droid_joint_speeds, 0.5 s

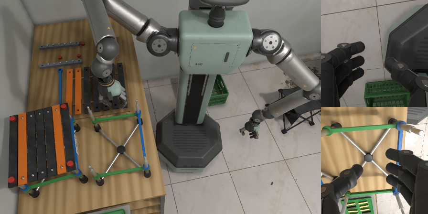R joints 22 129 -14 134 -69 37 27, 305 -430 1126, -1 6 -100, -20 98 6, 34, tips 0 -27 145, 23 25 147, 0 25 146, -23 25 146. L joints 40 55 -132 95 -4 -31 -155, 154 354 534, 0 0 -100, 0 -100 0, 30, tips 0 25 145, 23 -23 146, 0 -23 146, -23 -23 146. Torso joints 755. Base. Camera 918 -222 2050, -54 -1 -84, -1 100 0

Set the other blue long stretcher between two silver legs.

[0.54, 0.24, -1.01, -0.23, -0.04, -0.15, -0.93, 0.73, 0.000, 0.000, 0.000, 0.000, 0.000, 0.000, 0.000, 0.000, 0.000, 0.000, 0.000, 0.000, 0.00, 0.00, 0.00, -0.01, 0.00, 0.00, 0.00, 0.76, 0.000, 0.000, 0.000, 0.000, 0.000, 0.000, 0.000, 0.000, 0.000, 0.000, 0.000, 0.000, 0.001, 0.000, 0.000, 0.000]
